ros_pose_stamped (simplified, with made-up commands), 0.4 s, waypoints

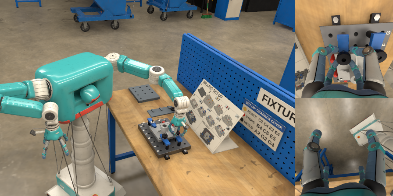R 289 -360 166, -1 0 -100, -17 98 0, 126, tips 0 -73 123, 72 0 123, 0 72 123, -72 0 123. L 616 225 92, 0 0 -100, 27 -96 0, 41, tips 0 28 123, 27 0 124, 0 -27 123, -27 0 123. Base. Camera 1200 -866 1079, -51 68 -53, 77 63 6
right_pose: {position: {x: 0.2891, y: -0.3597, z: 0.1662}, orientation: {x: 0.087, y: -0.996, z: 0.000, w: 0.005}}
right_gripper: {position: 0.1261}
right_thumb: {thumb_x: 0.0000, thumb_y: -0.0726, thumb_z: 0.1232}
right_index: {index_x: 0.0724, index_y: 0.0000, index_z: 0.1233}
right_middle: {middle_x: 0.0000, middle_y: 0.0724, middle_z: 0.1233}
right_ring: {ring_x: -0.0724, ring_y: 0.0000, ring_z: 0.1233}
left_pose: {position: {x: 0.6163, y: 0.2255, z: 0.0918}, orientation: {x: -0.990, y: -0.139, z: -0.001, w: 0.000}}
left_gripper: {position: 0.0415}
left_thumb: {thumb_x: 0.0000, thumb_y: 0.0276, thumb_z: 0.1227}
left_index: {index_x: 0.0270, index_y: 0.0000, index_z: 0.1235}
left_middle: {middle_x: 0.0000, middle_y: -0.0273, middle_z: 0.1232}
left_ring: {ring_x: -0.0270, ring_y: 0.0000, ring_z: 0.1231}
base: {forward: 0.0000, left: 0.0000, turn_left: 0.000}

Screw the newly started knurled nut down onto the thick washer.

right_thumb: {thumb_x: 0.0000, thumb_y: -0.0725, thumb_z: 0.1232}
right_index: {index_x: 0.0723, index_y: 0.0000, index_z: 0.1233}
right_middle: {middle_x: 0.0000, middle_y: 0.0723, middle_z: 0.1233}
right_ring: {ring_x: -0.0723, ring_y: 0.0000, ring_z: 0.1233}
left_pose: {position: {x: 0.6162, y: 0.2257, z: 0.0917}, orientation: {x: -0.991, y: -0.137, z: -0.001, w: 0.000}}
left_gripper: {position: 0.0311}
left_thumb: {thumb_x: 0.0000, thumb_y: 0.0214, thumb_z: 0.1232}
left_index: {index_x: 0.0196, index_y: 0.0000, index_z: 0.1236}
left_middle: {middle_x: 0.0000, middle_y: -0.0209, middle_z: 0.1232}
left_ring: {ring_x: -0.0209, ring_y: 0.0000, ring_z: 0.1231}
base: {forward: 0.0000, left: 0.0001, turn_left: 0.001}
